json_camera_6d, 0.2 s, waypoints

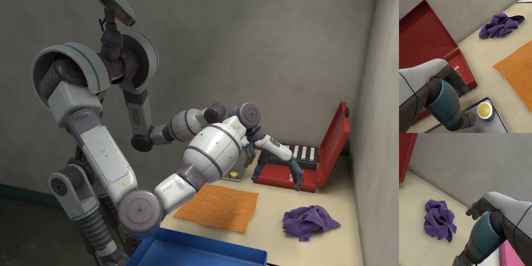R 260 160 1167, 0 92 38, 94 12 -31, 119, tips 21 -14 152, 30 130 154, 6 130 155. L 182 135 1576, 4 93 37, -95 -9 31, 48, tips 22 -24 153, 30 -92 154, 6 -92 154. Base. Camera 802, 0 -92 -38
{"right": {"position": [0.260, 0.160, 1.167], "rotation": [0.329, -0.360, 0.873, 0.944, 0.123, -0.305], "gripper": 0.119, "thumb": [0.021, -0.014, 0.152], "index": [0.030, 0.130, 0.154], "middle": [0.006, 0.130, 0.155]}, "left": {"position": [0.182, 0.135, 1.576], "rotation": [-0.319, 0.365, -0.875, -0.947, -0.087, 0.309], "gripper": 0.048, "thumb": [0.022, -0.024, 0.153], "index": [0.030, -0.092, 0.154], "middle": [0.006, -0.092, 0.154]}, "base": [0.000, 0.000, 0.000]}

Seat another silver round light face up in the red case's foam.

{"right": {"position": [0.260, 0.159, 1.167], "rotation": [0.329, -0.361, 0.873, 0.944, 0.122, -0.305], "gripper": 0.119, "thumb": [0.021, -0.014, 0.152], "index": [0.030, 0.130, 0.154], "middle": [0.006, 0.130, 0.155]}, "left": {"position": [0.158, 0.166, 1.568], "rotation": [-0.331, 0.350, -0.876, -0.943, -0.094, 0.319], "gripper": 0.049, "thumb": [0.022, -0.024, 0.153], "index": [0.030, -0.093, 0.154], "middle": [0.006, -0.092, 0.154]}, "base": [0.000, 0.000, 0.000]}
